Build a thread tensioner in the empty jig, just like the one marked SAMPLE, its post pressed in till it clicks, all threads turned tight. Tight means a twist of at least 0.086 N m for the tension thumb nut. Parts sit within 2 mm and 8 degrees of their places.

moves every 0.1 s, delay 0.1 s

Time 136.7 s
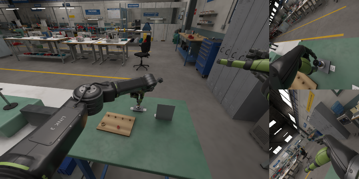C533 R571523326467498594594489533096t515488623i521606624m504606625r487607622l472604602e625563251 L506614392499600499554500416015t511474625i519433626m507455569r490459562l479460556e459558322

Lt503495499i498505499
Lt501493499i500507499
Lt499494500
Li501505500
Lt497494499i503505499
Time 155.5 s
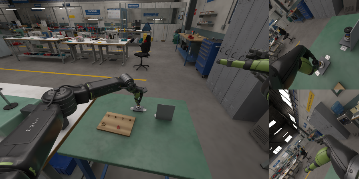C533 R572523326467498594594489533096t515488623i521606624m504606625r487607622l472604602e625564251 L507616391500600500443501418009t518470624i515437625m506455562r490457556l478458551e434561322

L499503498500493501500t495482494i502518493
L499503498500487501500t495484495i502517494
L499503498500490500500
Lt497485496i502516495
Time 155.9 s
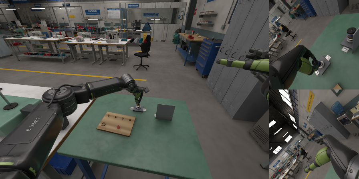C533 R572523326467498594594489533096t515488623i521606624m504606625r487607622l472604602e625563251 L507616391500600501451500413009t515470624i516437625m506455562r490457556l478458551e435560322

L498502499t499485496
Li502515495
Lt499485496
hold
L498503499
hold
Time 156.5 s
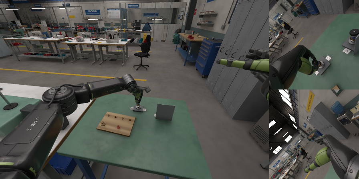C533 R571523326467498594594489533096t515488623i521606624m504606625r487607622l472604602e625563251 L507616391500600501454501411009t514470624i516438625m506455562r490457556l478458551e434560323

L498504498499500501500
hold
hold
hold
L499503498t500486496i502514496
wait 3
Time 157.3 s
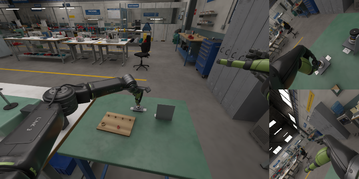C533 R571523326467498594594489533096t515488623i521606624m504606625r487607622l472604602e625563251 L507616391500600500454500411009t514470624i517437625m506455562r490457556l478458551e435560323

hold
hold
L499499499500500500500
hold
hold
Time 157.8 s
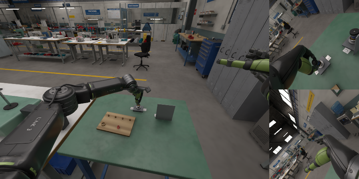C533 R571523326467498594594489533096t515488623i521606624m504606625r487607622l472604602e625564251 L507616391500600500455500411009t514470624i517437626m506455562r490457556l478458551e435560323

Lt501486496i501515495
L499499499
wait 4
Lt501493498i501507498
Lt500501500i500501500
Lt500502500i500498500
Lt500504500i500496500
Lt500508500i500491500m500500502r500501502l500501501
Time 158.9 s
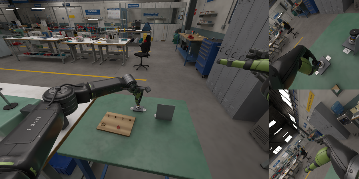C533 R571523326467498594594489533096t515488623i521606624m504606625r487607622l472604602e625563251 L507616391500600500454500411012t514472624i515436626m506455562r490457556l478458551e435560322

Lm500503504r500502504l501502505
Li500495500m500501508r500501503l500501503
Lt501501500m500501508r500501507l501502504
Lm500500506r500501505l501502503
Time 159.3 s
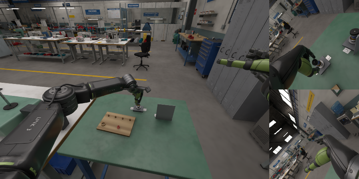C533 R571523326467498594594489533096t515488623i521606624m504606625r487607622l472604602e625563251 L507616391500600500454500411022t514479624i515427626m506457567r490459560l478460554e435560322

Lm500500504r500501505
Ll500500502
hold
Ll500500501
Ll500500501
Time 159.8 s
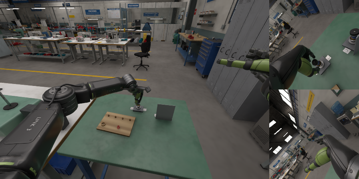C533 R571523326467498594594489533096t515488623i521606624m504606625r487607622l472604602e625563251 L507616391500600500454500411022t515479624i515427626m506457574r490460566l479461559e435560322

hold
hold
hold
L500499499
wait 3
L499494498
L499489498500500499500
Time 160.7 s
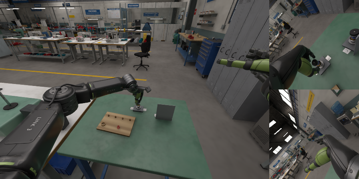C533 R571523326467498594594489533096t515488623i521606624m504606625r487607622l472604602e625563251 L507616391500600500454500411022t515479624i515427626m506457574r490460566l478461559e435560322

L497480497500498497500
L494475495499494494500
L490477493498491490500
L488486491498488487500
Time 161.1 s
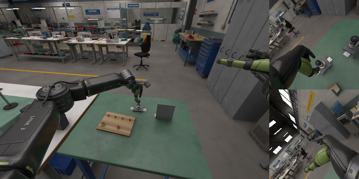C533 R571523326467498594594489533096t515488623i521606624m504606625r487607622l472604602e625563251 L506607390506600499460502409022t515479624i515427626m506457574r490460566l478461559e432557322

L487490491498487485500
L487491490498487485500
L487492490498487486500
L488492490498487486500
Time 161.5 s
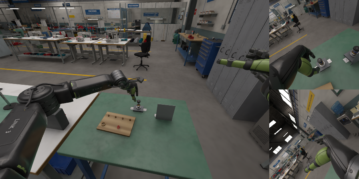C533 R571523326466498594594489533096t515488623i521606624m504606625r487607622l472604602e626563251 L501603386527596500478506403022t515479624i515427626m506457574r490460566l478461559e421557319

L488492490498487485500
L487491490498487485500
L487491490498487486500
L488492490498488486500
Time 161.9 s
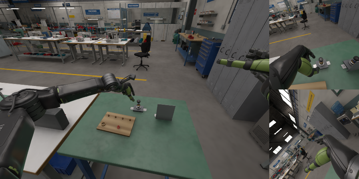C533 R571523326466498594594489533096t515488623i521606624m504606625r487607622l472604602e626563251 L497599382547588504499505400022t515479624i515427626m506457574r490460566l478461559e410560314

L490493491498488487500
L491494492498489488500
L493495494499493492500
L495497495499496495500
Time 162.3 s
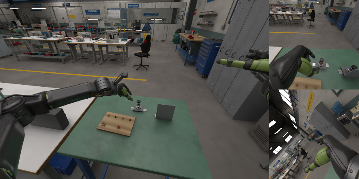C533 R571523326467498594594489533096t515488623i521606624m504606625r487607622l472604602e626564251 L493596379561578511516501401022t515479624i515427626m506457574r490460566l478461559e403562309

hold
hold
hold
hold
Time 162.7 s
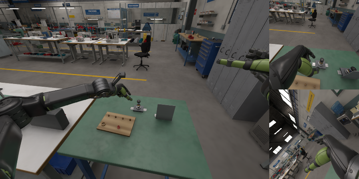C533 R571523326467499594594489533096t515488623i521606624m504606625r487607622l472604602e626564251 L493596379563577512518500402022t515479624i515427626m506457574r490460566l478461559e401563308

hold
hold
hold
hold
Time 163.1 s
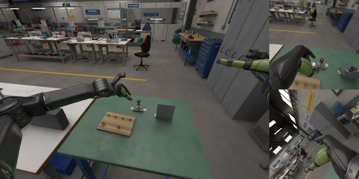C533 R571523326467498594594489533096t515488623i521606624m504606625r487607622l472604602e626564251 L493596379563577512518500402022t515479624i515427626m506457574r490460566l478461559e401563308

hold
hold
hold
hold
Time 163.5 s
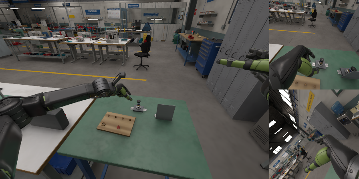C533 R571523326467498594594489533096t515488623i521606624m504606625r487607622l472604602e626564251 L493596379563577512518500402022t515479624i515427626m506457574r490460566l478461559e401563308

done
